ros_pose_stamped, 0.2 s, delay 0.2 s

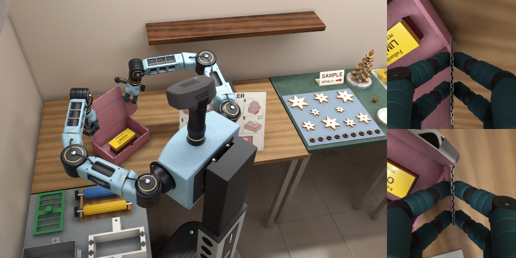R 566 -152 202, 25 3 -97, 50 -86 10, 0, tips 18 -6 130, 19 7 130, -19 8 131, -19 -5 131. L 570 105 193, 6 -3 -100, 55 84 1, 0, tips 19 7 130, 19 -6 130, -19 -6 131, -19 7 130. Base. Camera -423 657 1351, 41 -54 -73, -78 -62 3
right_pose: {position: {x: 0.5658, y: -0.1523, z: 0.2016}, orientation: {x: 0.956, y: 0.265, z: 0.127, w: 0.018}}
right_gripper: {position: 0.0000}
right_thumb: {thumb_x: 0.0185, thumb_y: -0.0064, thumb_z: 0.1303}
right_index: {index_x: 0.0186, index_y: 0.0067, index_z: 0.1304}
right_middle: {middle_x: -0.0186, middle_y: 0.0079, middle_z: 0.1309}
right_ring: {ring_x: -0.0186, ring_y: -0.0052, ring_z: 0.1307}
left_pose: {position: {x: 0.5704, y: 0.1046, z: 0.1928}, orientation: {x: 0.287, y: 0.957, z: -0.006, w: 0.035}}
left_gripper: {position: 0.0000}
left_thumb: {thumb_x: 0.0186, thumb_y: 0.0066, thumb_z: 0.1305}
left_index: {index_x: 0.0186, index_y: -0.0064, index_z: 0.1305}
left_middle: {middle_x: -0.0186, middle_y: -0.0059, middle_z: 0.1308}
left_ring: {ring_x: -0.0186, ring_y: 0.0073, ring_z: 0.1299}
base: {forward: 0.0000, left: 0.0000, turn_left: 0.000}

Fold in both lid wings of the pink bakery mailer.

right_pose: {position: {x: 0.5613, y: -0.1064, z: 0.2019}, orientation: {x: 0.990, y: -0.044, z: 0.125, w: 0.055}}
right_thumb: {thumb_x: 0.0185, thumb_y: 0.0084, thumb_z: 0.1225}
right_index: {index_x: 0.0186, index_y: -0.0152, index_z: 0.1171}
right_middle: {middle_x: -0.0186, middle_y: -0.0168, middle_z: 0.1162}
right_ring: {ring_x: -0.0186, ring_y: 0.0180, ring_z: 0.1166}
left_pose: {position: {x: 0.5611, y: 0.1022, z: 0.1920}, orientation: {x: -0.038, y: 0.998, z: 0.000, w: 0.042}}
left_thumb: {thumb_x: 0.0186, thumb_y: -0.0097, thumb_z: 0.1220}
left_index: {index_x: 0.0186, index_y: 0.0171, index_z: 0.1162}
left_middle: {middle_x: -0.0186, middle_y: 0.0182, middle_z: 0.1163}
left_ring: {ring_x: -0.0186, ring_y: -0.0146, ring_z: 0.1168}
base: {forward: 0.0000, left: 0.0002, turn_left: 0.000}
